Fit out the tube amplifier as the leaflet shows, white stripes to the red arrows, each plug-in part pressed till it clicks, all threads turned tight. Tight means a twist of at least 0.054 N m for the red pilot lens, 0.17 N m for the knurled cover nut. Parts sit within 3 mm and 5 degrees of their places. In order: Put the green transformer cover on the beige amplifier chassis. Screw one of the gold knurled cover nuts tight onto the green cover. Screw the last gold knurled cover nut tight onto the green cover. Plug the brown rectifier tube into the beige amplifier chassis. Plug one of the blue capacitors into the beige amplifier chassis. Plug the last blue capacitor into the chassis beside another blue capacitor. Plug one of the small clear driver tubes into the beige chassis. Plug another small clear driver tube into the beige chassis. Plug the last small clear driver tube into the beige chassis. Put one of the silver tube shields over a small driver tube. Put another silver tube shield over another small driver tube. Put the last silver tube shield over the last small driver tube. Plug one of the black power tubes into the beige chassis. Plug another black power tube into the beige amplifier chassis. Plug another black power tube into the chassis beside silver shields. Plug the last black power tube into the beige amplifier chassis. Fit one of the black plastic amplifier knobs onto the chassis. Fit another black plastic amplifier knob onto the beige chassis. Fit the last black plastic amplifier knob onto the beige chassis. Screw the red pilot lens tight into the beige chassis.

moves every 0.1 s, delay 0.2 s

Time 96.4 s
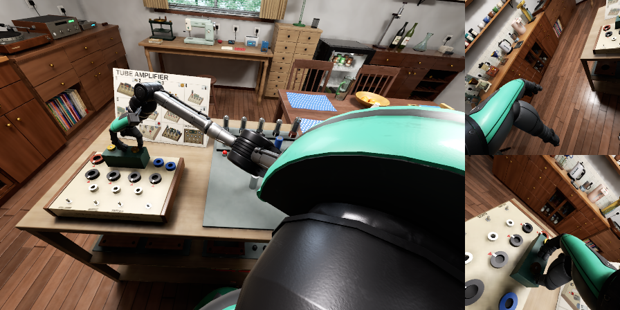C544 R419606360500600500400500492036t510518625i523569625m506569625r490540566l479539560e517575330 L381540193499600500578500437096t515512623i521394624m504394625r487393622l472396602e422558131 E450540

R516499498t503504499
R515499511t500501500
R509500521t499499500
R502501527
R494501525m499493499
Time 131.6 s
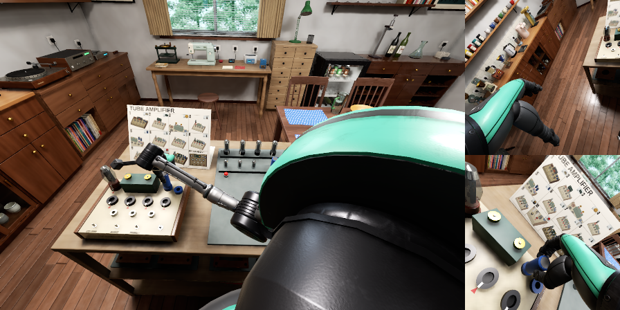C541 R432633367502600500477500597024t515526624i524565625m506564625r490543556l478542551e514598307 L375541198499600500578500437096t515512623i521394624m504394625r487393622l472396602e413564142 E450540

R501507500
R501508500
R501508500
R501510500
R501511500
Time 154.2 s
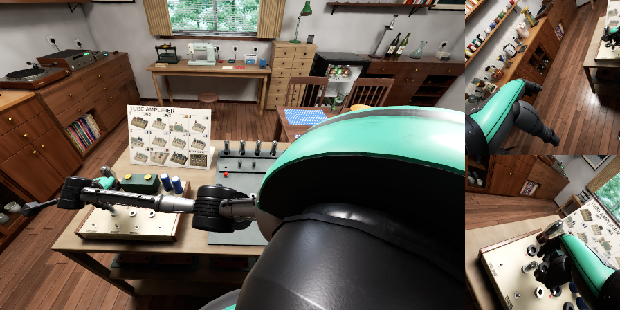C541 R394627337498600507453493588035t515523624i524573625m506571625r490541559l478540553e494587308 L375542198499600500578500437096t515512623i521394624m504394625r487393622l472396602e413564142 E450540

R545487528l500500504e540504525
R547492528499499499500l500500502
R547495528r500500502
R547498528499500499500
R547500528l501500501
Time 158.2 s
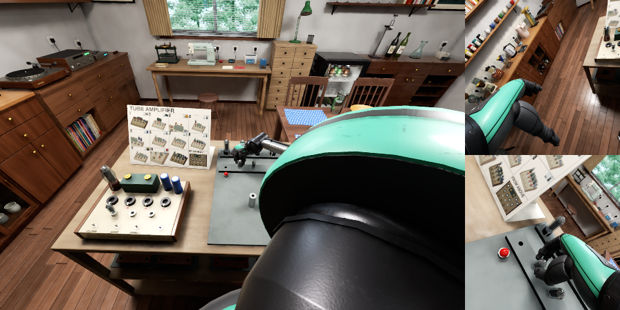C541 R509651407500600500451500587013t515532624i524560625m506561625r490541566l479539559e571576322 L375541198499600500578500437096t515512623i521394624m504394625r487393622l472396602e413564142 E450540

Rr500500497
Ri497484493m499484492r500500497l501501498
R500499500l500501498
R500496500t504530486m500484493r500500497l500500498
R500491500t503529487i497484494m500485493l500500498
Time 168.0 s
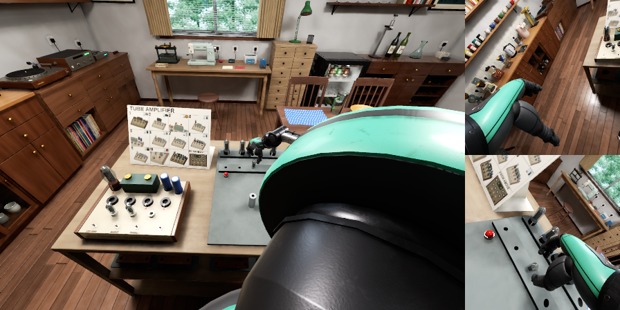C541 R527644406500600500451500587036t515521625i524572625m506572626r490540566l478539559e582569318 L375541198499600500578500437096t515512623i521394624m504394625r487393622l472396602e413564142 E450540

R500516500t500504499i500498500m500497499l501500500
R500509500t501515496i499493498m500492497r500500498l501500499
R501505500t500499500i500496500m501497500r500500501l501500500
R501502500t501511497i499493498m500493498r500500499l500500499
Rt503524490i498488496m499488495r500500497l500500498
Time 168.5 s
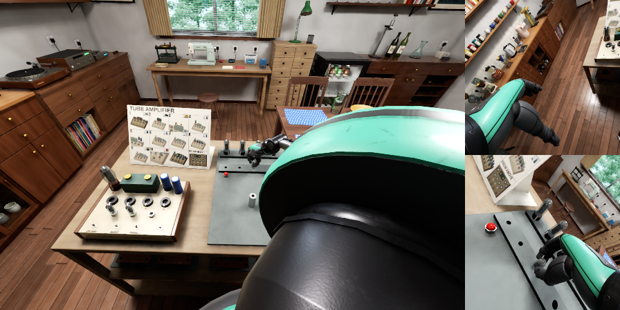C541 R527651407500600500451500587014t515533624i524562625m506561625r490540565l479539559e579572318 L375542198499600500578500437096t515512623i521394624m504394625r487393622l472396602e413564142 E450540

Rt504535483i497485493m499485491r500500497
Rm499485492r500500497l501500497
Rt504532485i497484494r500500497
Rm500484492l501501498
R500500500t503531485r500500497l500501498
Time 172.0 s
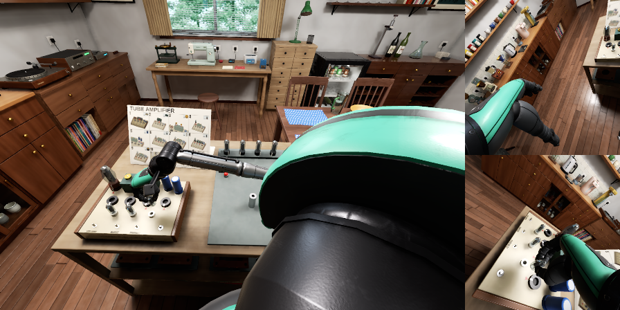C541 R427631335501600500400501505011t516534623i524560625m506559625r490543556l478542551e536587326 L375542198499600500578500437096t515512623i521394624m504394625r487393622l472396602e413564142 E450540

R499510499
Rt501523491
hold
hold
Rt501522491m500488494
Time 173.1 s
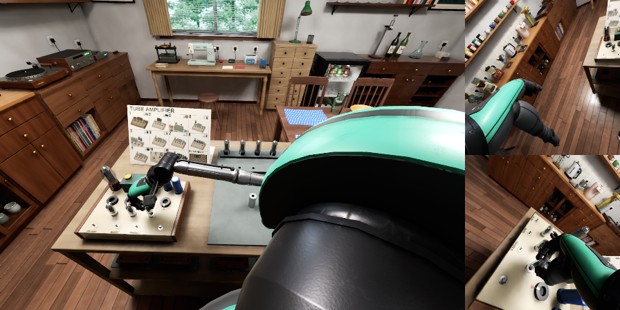C541 R427636335497600500400497503011t516534624i525560625m506560625r490543556l478542551e536589324 L375542198499600500578500437096t515512623i521394624m504394625r487393622l472396602e413564142 E450540

R500505500
R500505499
R500506500
R500506500
R501507500t502523491i498488496
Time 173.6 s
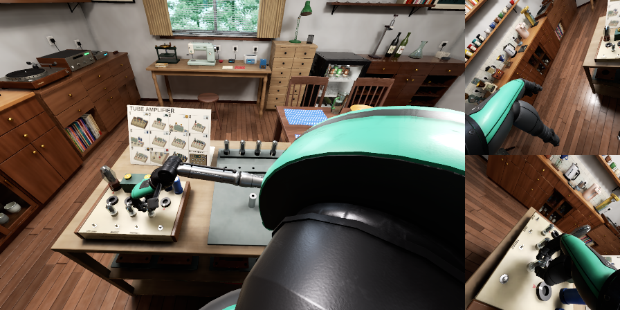C541 R427639336495600500400495503011t516534624i524560625m506559625r490543556l478542551e537590323 L375542198499600500578500437096t515512623i521394624m504394625r487393622l472396602e413564142 E450540

R501509500
R501512500t502525490i498487495m499487494
R501514500
R501514500t503526489
R501514501t503527488i497487495
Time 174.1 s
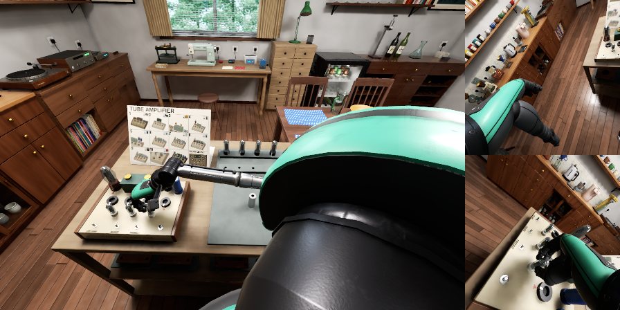C541 R426640336494600500400494503010t516534624i524560625m506559624r490543556l478542551e536590323 L375542198499600500578501437096t515512623i521394624m504394625r487393622l472396602e413564143 E450540

Rt503528488m500487494
Rt503529487i497486495
Rt503531486i497485494m500486493
R501510501t502518493i498491497m500492496
R501504501t500502500i500499500m500499500
R501501501t500499500i500501500m499500500
R500500501t500498500i500501500m499501500
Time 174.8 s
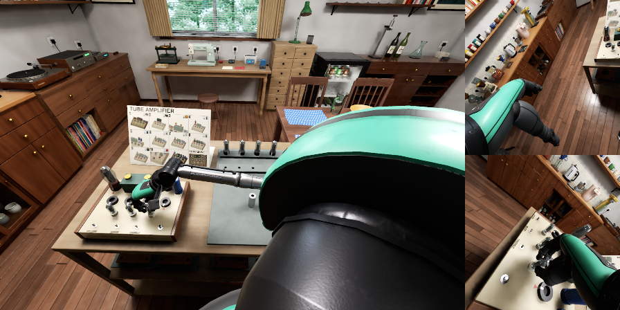C541 R427640336495600500400495503012t516534623i524560625m506559624r490543556l478542551e536590323 L375542198499600500578501437096t515512623i521394624m504394625r487393622l472396602e413564143 E450540

R501497500t500499500i500502500m500502500
R501489500t500498500i500502500m500503500
R501479501t499492500i500508500m500509500r500499502l500499501
R501470501500501500500t499487500i500516499m500515500r500498506l501498505
R507465506499502500500t499484501i499518500m501517501r500499504l500499504
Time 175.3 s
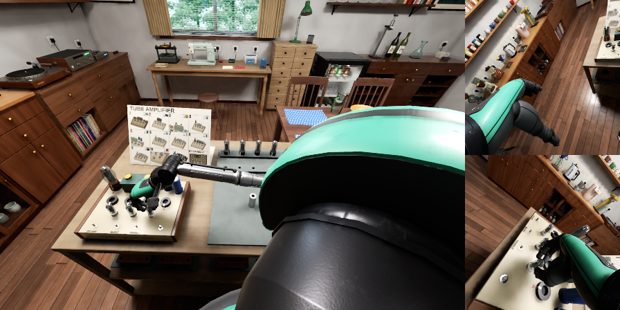C541 R427635336495600500400495503021t516529624i524565625m505564624r490543556l478542551e537589324 L375542198499600500578500437096t515512623i521394624m504394625r487393622l472396602e413564142 E450540

R519464515500503500500i499511500r500497504l501499506
R530468521500504499500t500493500r500498504l500499504
R538476525499505499500m500502500l501499503
R542483527499505499500
R544488527500504499500r500500502l501500501
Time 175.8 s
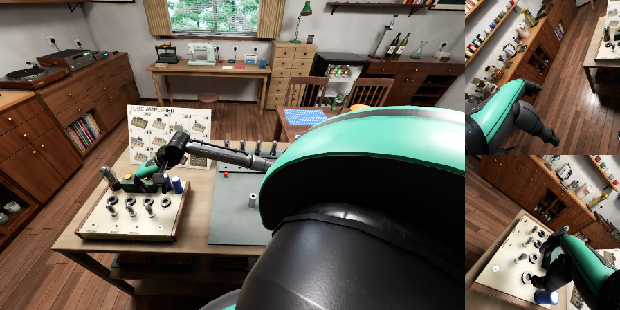C541 R439618344496600500401496510053t515513624i523581625m506581625r490539564l478539558e548581329 L375542198499600500578500437096t515512623i521394624m504394625r487393622l472396602e413564142 E450540

R545492526500504499500r500501502l500500501
R547496525500505499500
R545498523500504499500
R539499519500503500500
R534499516499503500500
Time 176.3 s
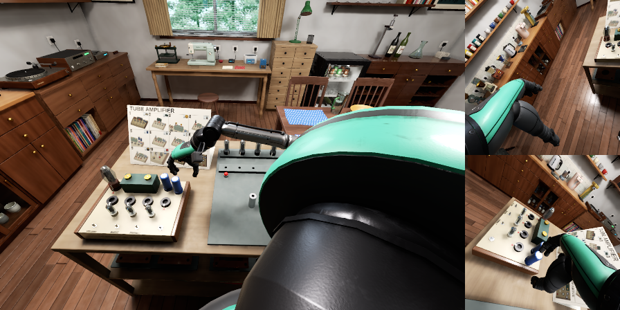C541 R464615358497600501402497519054t515513624i523581625m506581625r490540566l478539560e570564330 L375542198499600500578500437096t515512623i521394624m504394625r487393622l472396602e413564142 E450540

R533500515499503499500e520484491
R537502516500504499500e520513478
R544504517500504499500e521525470
R550505518500505498500
R552506518500505498500
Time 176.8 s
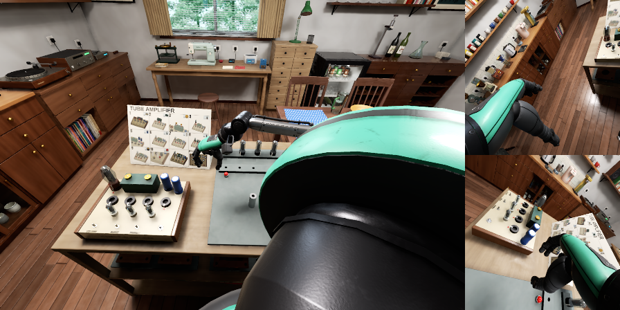C541 R484615367496600500403496525054t515513624i523581625m506581625r490540566l478539560e582560322 L375542198499600500578500437096t515512623i521394624m504394625r487393622l472396602e413564142 E450540

R552508516500505498500
R552509515500505498500
R552509514499505498500
R552510512499505499500e509505479
R553512511499505499500
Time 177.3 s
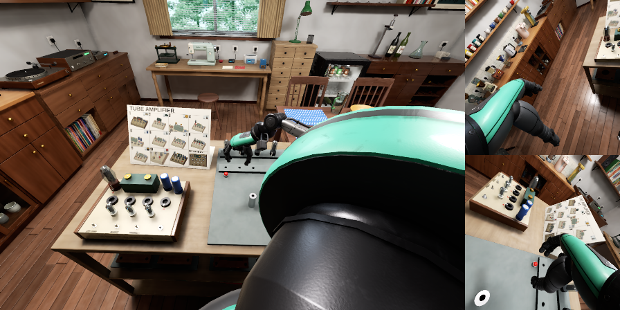C541 R511618376498600501406498534054t515513624i523581625m506581625r490540566l478539560e590568307 L375541198499600500578500437096t515512623i521394624m504394625r487393622l472396602e413564142 E450540

R553512511500505499500
R552512509500504498500
R551513507500504498500
R551514506500505499500
R551515506500505499500
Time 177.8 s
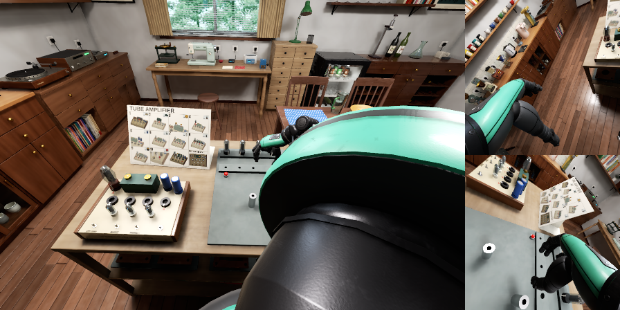C541 R540624382499600500409499541054t515513624i523581625m506581625r490540566l478539560e593571297 L375541198499600500578500437096t515512623i521394624m504394625r487393622l472396602e413564142 E450540

R551517504499505499500e502500493
R548518502499505499500
R541518501500504499500
R532518500500503499500
R521517500500502499500
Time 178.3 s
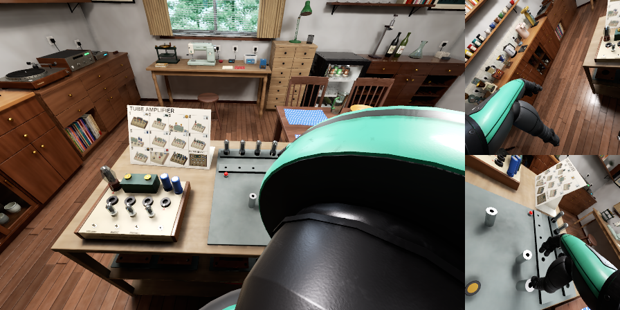C541 R565634384499600500413499549054t515513624i523581625m506581625r490540566l478539560e593573293 L375542198499600500578500437096t515512623i521394624m504394625r487393622l472396602e413564142 E450540

R511514499
R505508499
R501502500
hold
hold
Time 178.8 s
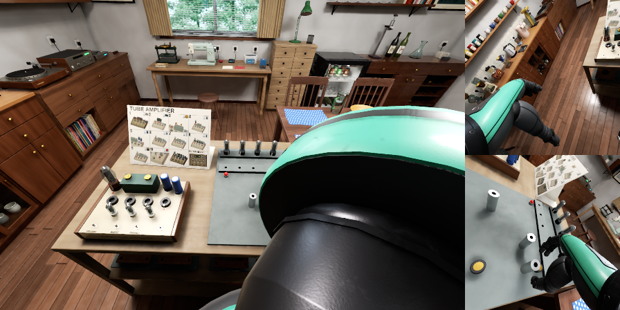C541 R572640383500600500414500551054t515513624i523581625m506581625r490540566l478539560e592574293 L375542198499600500578500437096t515512623i521394624m504394625r487393622l472396602e413564142 E450540

hold
R499506501t500502500i500499500m500499500
R498514501t500505500i500495500m500495500
R498518500t500505500
R499519500t500504500i500495500m500495500
R500515500t500504500i500496500m500495500
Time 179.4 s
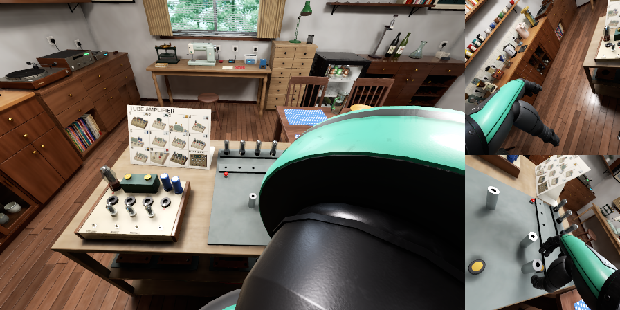C541 R571645384500600500414500551046t515516624i523578625m506577625r490540566l478539560e591576294 L375542198499600500578500437096t515512623i521394624m504394625r487393622l472396602e413564142 E450540

R501509500i500496500m500495500
Rt500503500i500496500m500495500
R500501500t500503500i500496500m500495500
Rt500504500i500496500m500495500
Ri500496500m500495500
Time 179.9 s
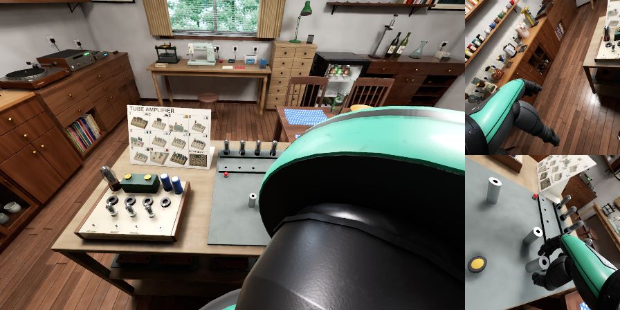C541 R571649384500600500414500551035t515521624i523571625m506570625r490540566l478539560e589578295 L375542198499600500578500437096t515512623i521394624m504394625r487393622l472396602e413564142 E450540

Rt500504500i500496500m500495500
Rt500504500i500496500m500495500
Rt500504500i500496500m500495500
R500498500t500504500i500496500m500499500
R500493500t500499500i500496500
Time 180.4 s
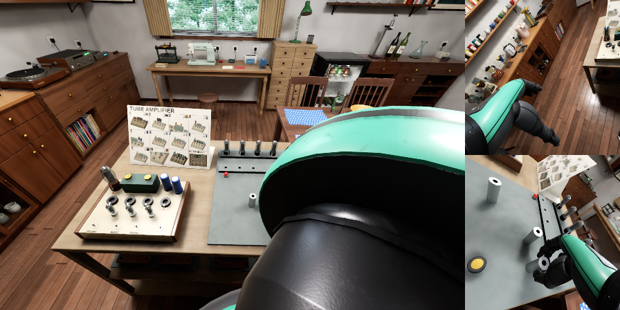C541 R571649384500600500414500551024t515526624i523565625m506563626r490540566l478539560e589578295 L375542198499600500578500437096t515512623i521394624m504394625r487393622l472396602e413564142 E450540

R499486499t500501500i501500500m500498499
R496477497t500507498i500498499m500495498r500500499e510490492
R491468494t501513497i499497499m500494498r500500497l501500497
R481464489500499500500t501514497i499495499m500494498
R471463484i499494498m500493497r500500497e507496482
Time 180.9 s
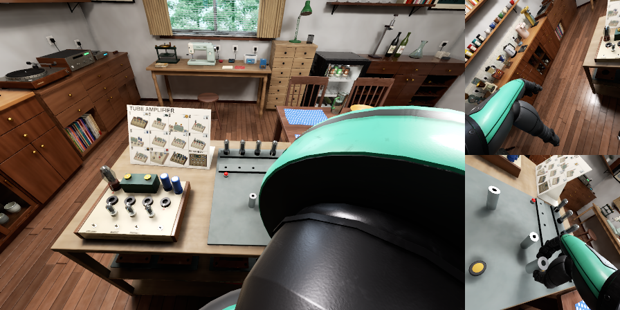C541 R569639382500600500414500551022t515526624i524564625m506562625r490540565l479539559e593574292 L375541198499600500578500437096t515512623i521394624m504394625r487393622l472396602e413564142 E450540

R463467480t500513497i499493498m500492497r500500497l501500497e502504481
R459472478499499501500e500505483
R455477477t501514496r500500497e495511486
R453480478500499500500r500501497l500500498e494511490
R452484479500499500500
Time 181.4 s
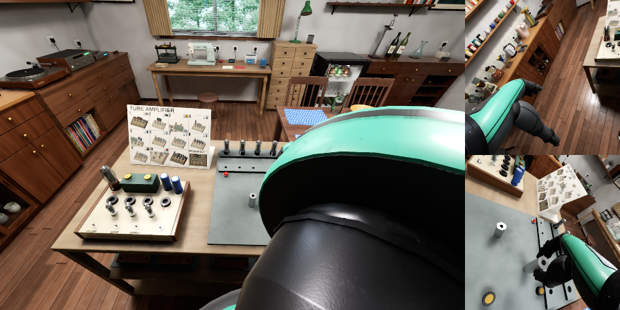C541 R550623372500600500413500550021t515527624i524563625m507562625r490540561l479539555e594576282 L375541198499600500578500437096t515512623i521394624m504394625r487393622l472396602e413564142 E450540

R450486479499498501500
R449488479r500501498l500501498
R449490480500499501500
R449491481500499501500
R448492482r499501499l500501499
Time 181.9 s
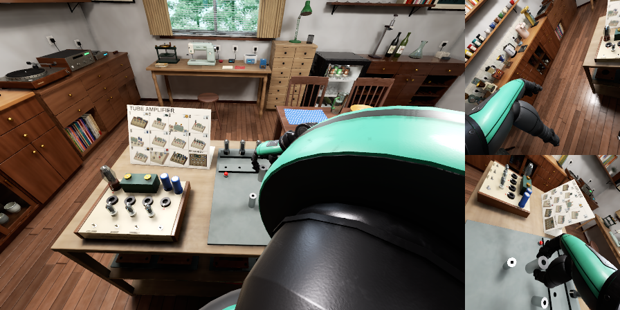C541 R520615359500600500412500548021t516527624i524563625m507562625r490541557l479540552e592578283 L375541198499600500578500437096t515512623i521394624m504394625r487393622l472396602e413564142 E450540

R447494482500499501500
R447495483500498501500
R447495484
R447496485
R446497486499499501500
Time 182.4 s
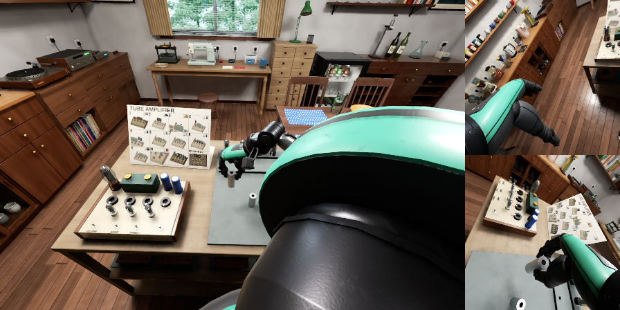C541 R494612351500600500411500546021t516527624i524563625m507562625r490542556l478541551e587579298 L375541198499600500578500437096t515512623i521394624m504394625r487393622l472396602e413564142 E450540

R446498487
R446499488500499500500
R446500489e456512528
R446501490500499501500e449520517
R445501490e446522510
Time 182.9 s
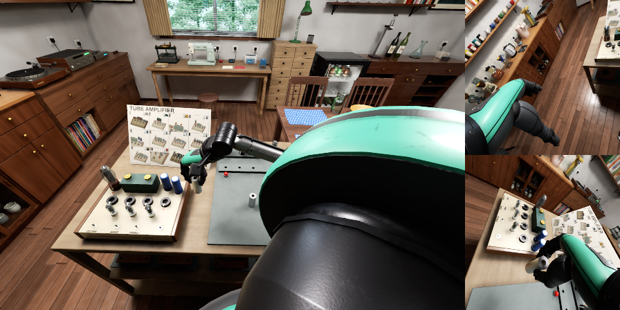C541 R465611343501600500411501545021t516527624i524563625m507562625r490542556l478541551e568581319 L375541198499600500578500437096t515512623i521394624m504394625r487393622l472396602e413564142 E450540

R445502491e444520506
R444502491500499501500e443516502
R444503492
R444503493500498501500
R445505494
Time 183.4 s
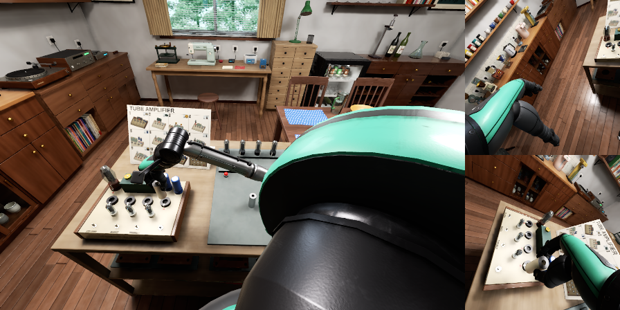C541 R432612338501600500410501544021t516527624i524563625m507562625r490542556l478541551e538590322 L375541198499600500578500437096t515512623i521394624m504394625r487393622l472396602e413564142 E450540

R445506496
R445507497500499501500
R446508497
R452509498500499501500
R460509499
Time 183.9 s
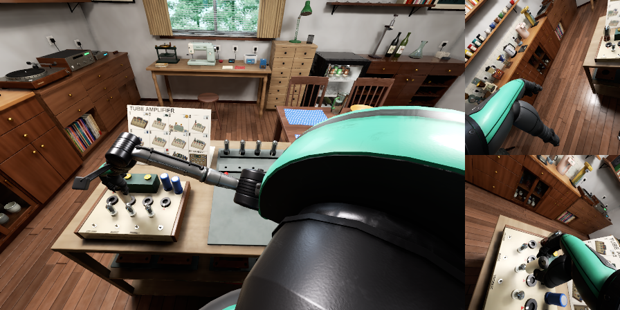C541 R405615336501600500409501542021t516527624i524563625m507562625r490542556l478541551e510588318 L375541198499600500578500437096t515512623i521394624m504394625r487393622l472396602e413564142 E450540

R472509500500499501500e477489496
R482509500e486492499
R492506501
hold
hold
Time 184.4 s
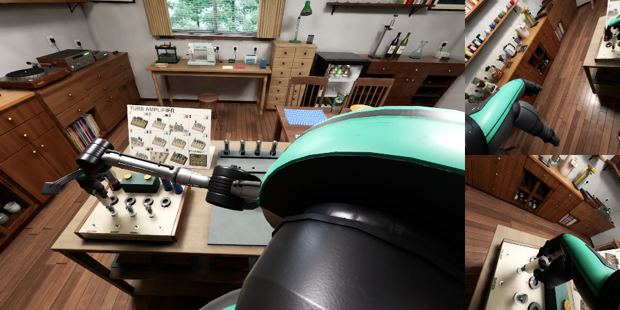C541 R392620336500600500409500541021t516527624i524563625m507562625r490542556l478541551e498583316 L375541198499600500578500437096t515512623i521394624m504394625r487393622l472396602e413564142 E450540

hold
R500503500
R499507500499500501500
R499512500
R500515500
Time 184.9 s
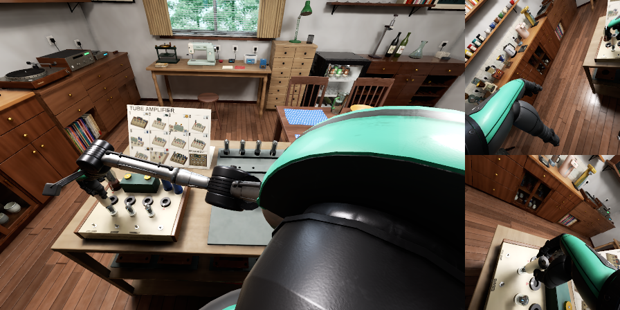C541 R391621336499600500409500541021t516527624i524563625m507562625r490542556l478541551e498584316 L375541198499600500578500437096t515512623i521394624m504394625r487393622l472396602e413564142 E450540

R501517500
R501517500
R500517500
R500516500
R501510499
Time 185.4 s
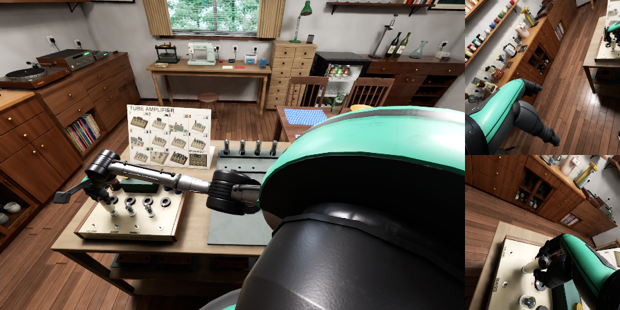C541 R391630336499600499409500541021t516527624i524563625m507562625r490542556l478541551e498586314 L375541198499600500578500437096t515512623i521394624m504394625r487393622l472396602e413564142 E450540

hold
R500499500
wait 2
R500501500
R500502500
R500503500
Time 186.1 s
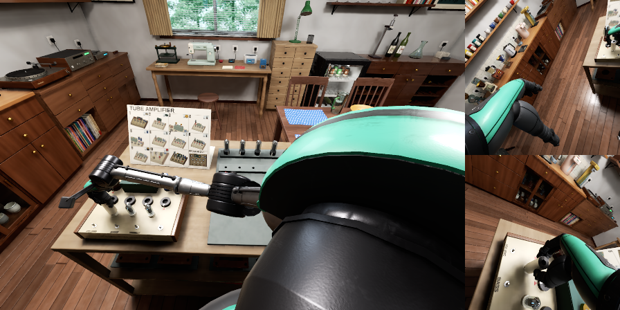C541 R392633336499600499409499541021t516527624i524563625m507562625r490542556l478541551e498586313 L375541198499600500578500437096t515512623i521394624m504394625r487393622l472396602e413564142 E450540

R500503500
R500503500
R500504500
R500504500t500513497m499492497r500501499l500501500
R500504500
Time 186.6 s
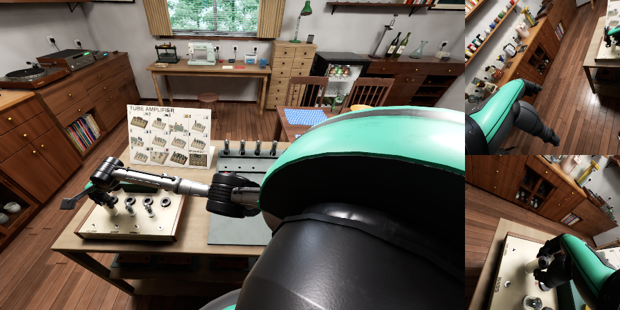C541 R391635336499600499409500541021t516527624i524563625m507562625r490542556l478541551e498586313 L375541198499600500578500437096t515512623i521394624m504394625r487393622l472396602e413564142 E450540

hold
hold
hold
Rt501523493i499490497m500488495r500500501l501499501
R501500500t503535485i498484494m499483491
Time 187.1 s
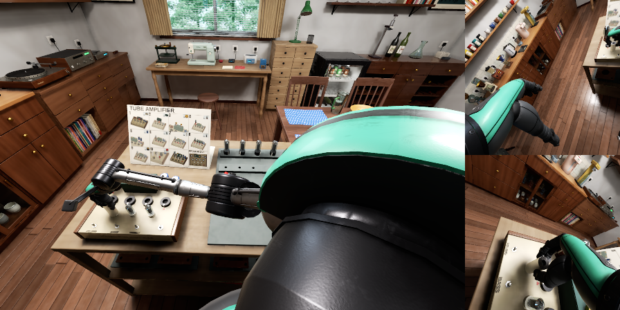C541 R391636336499600499409499541020t515527624i524563625m506562625r490543556l478542551e498587313 L375541198499600500578500437096t515512623i521394624m504394625r487393622l472396602e413564142 E450540

R501502500t504536485i497483494m499482491
R500504500t504536484i497482493m500481490
R500505500t504535485i496481493m501482492r500501499l500501499
R501506500
R501508499
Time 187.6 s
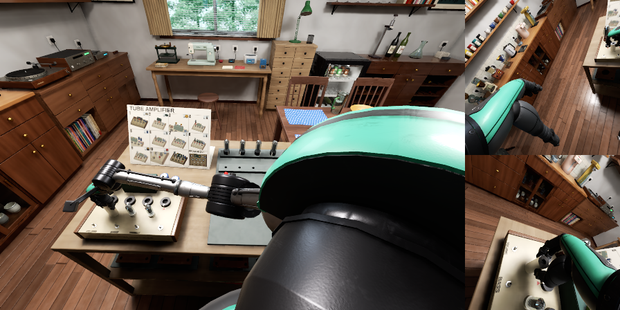C541 R391637337499600499409499541018t515529624i526563625m507561625r490543557l478541552e498587313 L375541198499600500578500437096t515512623i521394624m504394625r487393622l472396602e413564142 E450540

R501511500
R501513500
R501514500
R501515500
R501517500t506537483i497482493
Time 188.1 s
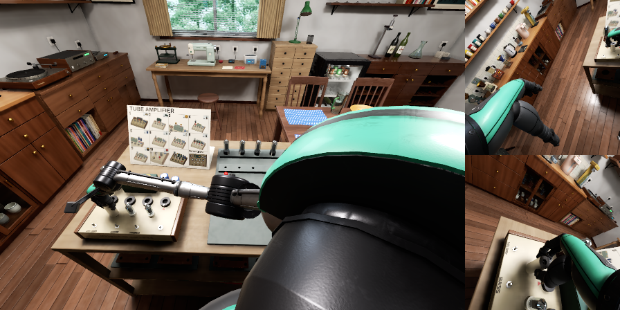C541 R390638337498600500409498541017t514529624i524562625m503559625r490543556l478542551e497587313 L375541198499600500578501437096t515512623i521394624m504394625r487393622l472396602e413564143 E450540

R501516500
R501513500
hold
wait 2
R501506499t503520494i498491497m501492496
R501501499t500501500i500500501m500499500
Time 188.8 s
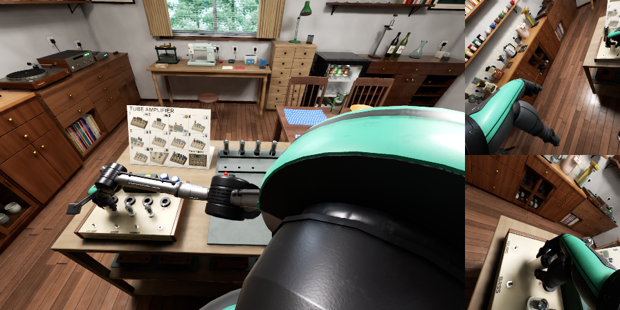C541 R391639337498600500409498541017t514528624i524562625m503559624r490543556l478542551e497587312 L375541198499600500578501437096t515512623i521394624m504394625r487393622l472396602e413564143 E450540

R500500500t500499500i500501500m500501500
R500499500t500499500i500501500m500501500
R501492499t500499499i500502499m500502500
R501483499t500498500i500502500m500503500
R501473500500502500500t501493500i499509500m500511500r500498503l501498502
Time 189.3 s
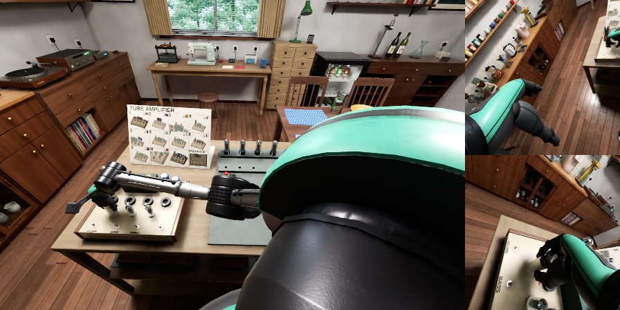C541 R392638336499600499409500541023t513526624i525565625m503561625r490543556l478542551e498587312 L375541198499600500578500437096t515512623i521394624m504394625r487393622l472396602e413564142 E450540

R503465503500505500500t501489500i499513500m501519500r500499503l500499502
R514461509500509500500t501488500i499514500m502518500r500498506l500499504
R526463515500513499500i500508500m502510500l500499503
R538471519500515499500m502503500l501498504e526502514
R545480521499515499500r500500502l501498503
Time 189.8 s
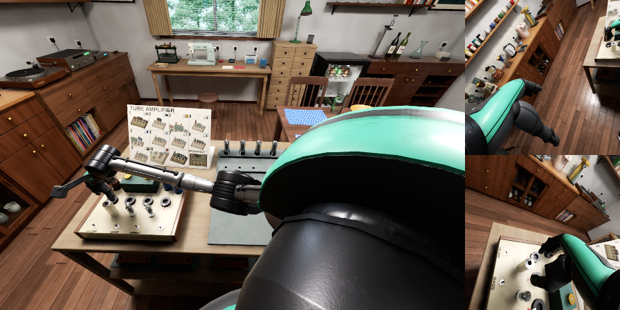C541 R398620340499600500415499553053t514513624i524581625m505582625r490541561l478541555e503587316 L375541198499600500578500437096t515512623i521394624m504394625r487393622l472396602e413564142 E450540

R549487521499515499500r500500502l501499504
R551492520500515499500r500500502l500500502
R552496518500515499500r500500502
R553499516500515499500l500500501
R553502514500516499500
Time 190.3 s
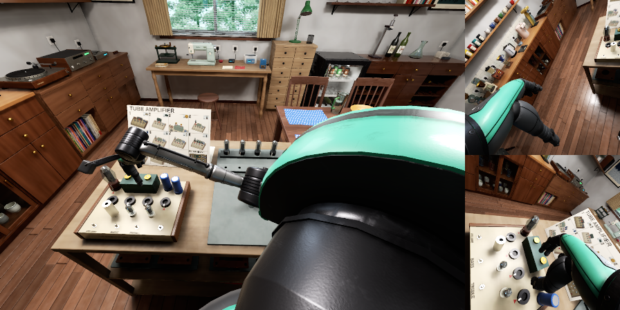C541 R423613351499600500433499574055t515512624i524581625m506582625r490541565l478539559e522590321 L375542198499600500578500437096t515512623i521394624m504394625r487393622l472396602e413564142 E450540

R553504513499516499500t500501500r500499501
R554506511499515499500
R555507509500515499500
R554508507500515499500e543496494
R554510506500516499500
